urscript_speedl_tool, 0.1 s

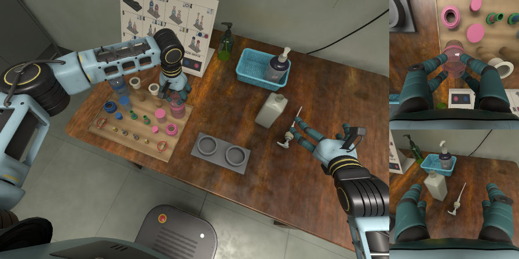R 354 490 225, 13 47 87, 99 0 -15, 112, tips 19 -66 131, 19 66 131, -19 66 131, -19 -66 131. L -64 582 396, 0 100 0, -93 0 37, 22, tips 19 18 132, 19 -20 132, -19 -20 131, -19 19 131. Base. Camera 711, 1 91 41, 100 -1 0

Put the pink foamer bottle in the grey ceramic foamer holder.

speedl(in_tool([0.000, 0.000, 0.000, 0.00, 0.00, 0.00]), a=5) # right
rq_move(0) # right
set_thumb([0.000, 0.000, 0.000]) # right
set_index([0.000, 0.000, 0.000]) # right
set_middle([0.000, 0.000, 0.000]) # right
set_ring([0.000, 0.000, 0.000]) # right
speedl(in_tool([0.000, 0.000, 0.000, 0.00, 0.00, 0.00]), a=5) # left
rq_move(242) # left
set_thumb([0.000, -0.057, -0.027]) # left
set_index([0.000, 0.088, -0.028]) # left
set_middle([0.000, 0.088, -0.028]) # left
set_ring([0.000, -0.086, -0.029]) # left
set_base([0.000, 0.000, 0.00])
